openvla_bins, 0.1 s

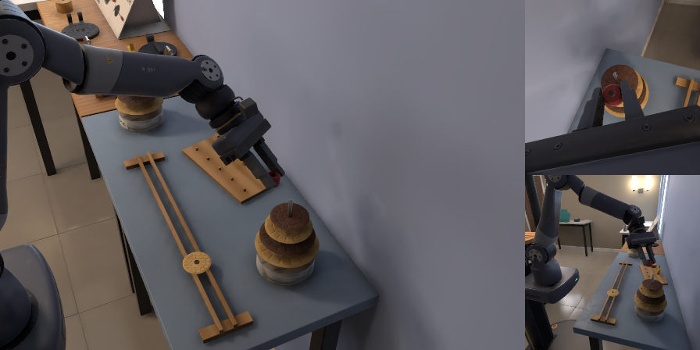R 20 3 994, 60 77 21, -49 56 -67, 26. Base. Camera 1745, 3 -76 -65

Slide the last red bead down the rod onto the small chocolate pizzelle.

129 130 126 128 128 129 46 128 128 128
